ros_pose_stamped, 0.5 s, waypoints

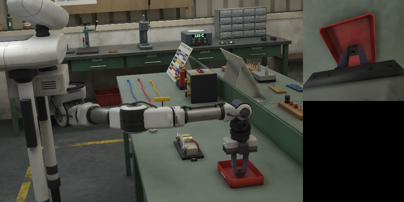R 833 -270 29, -1 0 -100, 100 0 -1, 28. Base. Camera 388 -1581 675, 11 96 -27, 99 -12 -5
pose: {position: {x: 0.8331, y: -0.2703, z: 0.0288}, orientation: {x: -0.706, y: -0.709, z: 0.002, w: 0.004}}
gripper: {position: 0.0277}
base: {forward: 0.0000, left: 0.0000, turn_left: 0.000}

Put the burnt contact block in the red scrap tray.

pose: {position: {x: 0.8326, y: -0.2705, z: 0.0193}, orientation: {x: -0.705, y: -0.709, z: 0.003, w: 0.002}}
gripper: {position: 0.0417}
base: {forward: -0.0002, left: -0.0001, turn_left: 0.000}
